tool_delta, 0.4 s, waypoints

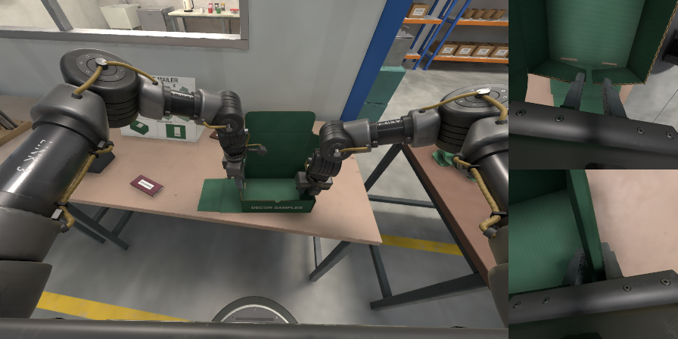R 196 572 400, -1 98 20, 100 1 0, 26. L -50 524 412, 7 100 -6, -10 -5 -99, 28. Base. Head 1 48. Camera 608, 0 74 67, 100 0 0

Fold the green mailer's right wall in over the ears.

R503504500498499500487 L498498514500500500502 B500500500
